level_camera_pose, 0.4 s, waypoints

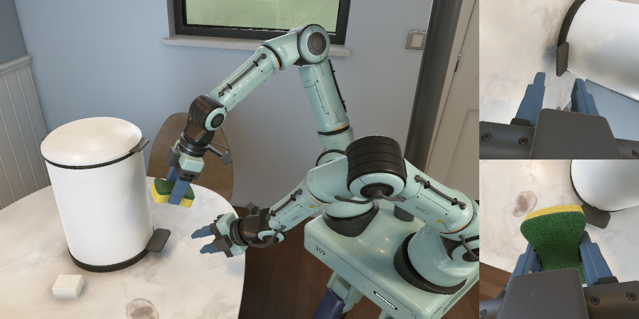R -160 546 794, -41 91 -8, -34 -7 94, 49. L -91 684 772, -76 54 36, -47 -84 26, 36. Camera 1570, 0 49 87, 100 -1 0
R460637449459591492466493594049 L477671443424554536453416526036

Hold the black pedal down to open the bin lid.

R459609464440580497492498600047 L463681464419546536458411520036
